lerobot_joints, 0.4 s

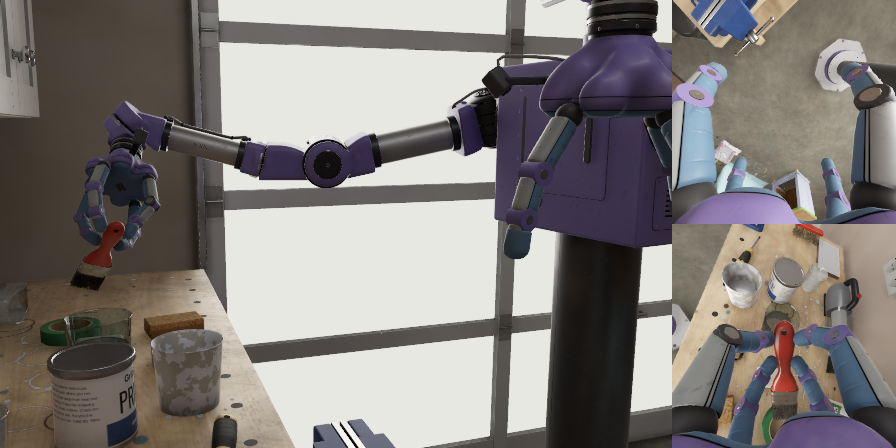R joints 70 20 34 95 -122 72, 821 -320 234, 24 68 -69, 83 -52 -22, 38, tips 0 -30 178, 32 0 178, 1 27 178, -26 0 178. L joints -1 137 118 -70 81 -93, 444 406 319, 0 0 -100, 0 -100 0, 195, tips 0 110 179, 110 0 179, 0 -110 179, -110 0 179. Camera 936 834 420, -42 -89 -15, -90 43 0
{"right_j1.pos": 69.9, "right_j2.pos": 19.7, "right_j3.pos": 34.1, "right_j4.pos": 95.5, "right_j5.pos": -121.6, "right_j6.pos": 72.3, "right_grip.pos": 19, "right_thumb_x.pos": 0.0, "right_thumb_y.pos": -30.3, "right_thumb_z.pos": 177.7, "right_index_x.pos": 31.6, "right_index_y.pos": 0.0, "right_index_z.pos": 177.8, "right_middle_x.pos": 1.2, "right_middle_y.pos": 26.9, "right_middle_z.pos": 177.6, "right_ring_x.pos": -25.8, "right_ring_y.pos": -0.3, "right_ring_z.pos": 177.6, "left_j1.pos": -1.4, "left_j2.pos": 137.3, "left_j3.pos": 117.7, "left_j4.pos": -70.0, "left_j5.pos": 81.3, "left_j6.pos": -93.4, "left_grip.pos": 100, "left_thumb_x.pos": 0.0, "left_thumb_y.pos": 109.8, "left_thumb_z.pos": 178.8, "left_index_x.pos": 109.9, "left_index_y.pos": 0.0, "left_index_z.pos": 178.8, "left_middle_x.pos": 0.0, "left_middle_y.pos": -109.9, "left_middle_z.pos": 178.8, "left_ring_x.pos": -109.9, "left_ring_y.pos": 0.0, "left_ring_z.pos": 178.8}

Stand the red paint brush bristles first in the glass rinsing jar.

{"right_j1.pos": 66.1, "right_j2.pos": 16.4, "right_j3.pos": 42.3, "right_j4.pos": 95.9, "right_j5.pos": -110.7, "right_j6.pos": 86.9, "right_grip.pos": 12, "right_thumb_x.pos": 1.0, "right_thumb_y.pos": -18.2, "right_thumb_z.pos": 171.7, "right_index_x.pos": 12.6, "right_index_y.pos": -6.7, "right_index_z.pos": 168.8, "right_middle_x.pos": -2.9, "right_middle_y.pos": 8.9, "right_middle_z.pos": 168.6, "right_ring_x.pos": -8.8, "right_ring_y.pos": 4.6, "right_ring_z.pos": 168.6, "left_j1.pos": -1.4, "left_j2.pos": 137.2, "left_j3.pos": 117.7, "left_j4.pos": -70.1, "left_j5.pos": 81.4, "left_j6.pos": -93.4, "left_grip.pos": 100, "left_thumb_x.pos": 0.0, "left_thumb_y.pos": 109.8, "left_thumb_z.pos": 178.8, "left_index_x.pos": 109.9, "left_index_y.pos": 0.0, "left_index_z.pos": 178.8, "left_middle_x.pos": 0.0, "left_middle_y.pos": -109.9, "left_middle_z.pos": 178.8, "left_ring_x.pos": -109.9, "left_ring_y.pos": 0.0, "left_ring_z.pos": 178.8}
